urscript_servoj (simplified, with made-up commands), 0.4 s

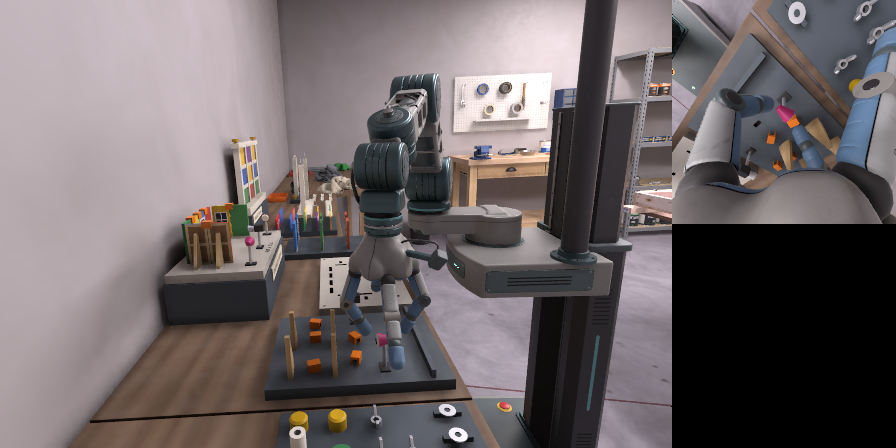R joints 5 -75 37 82 0 61 68, 378 415 83, 0 0 -100, 100 5 0, 42, tips 0 -31 157, 124 0 139, 0 31 158, -124 0 138. Torso joints 571. Base. Camera 421 988 402, 5 -97 -24, -100 -4 -5
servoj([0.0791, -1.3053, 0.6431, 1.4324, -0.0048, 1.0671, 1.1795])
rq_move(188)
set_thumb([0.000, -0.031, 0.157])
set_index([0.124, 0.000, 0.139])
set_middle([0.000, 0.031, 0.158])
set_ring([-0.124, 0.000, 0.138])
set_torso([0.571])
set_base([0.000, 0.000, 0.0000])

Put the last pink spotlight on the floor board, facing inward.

servoj([0.0879, -1.3131, 0.6773, 1.4547, -0.0042, 1.0106, 1.1604])
rq_move(216)
set_thumb([0.000, -0.022, 0.157])
set_index([0.124, 0.000, 0.138])
set_middle([0.000, 0.020, 0.158])
set_ring([-0.123, 0.000, 0.138])
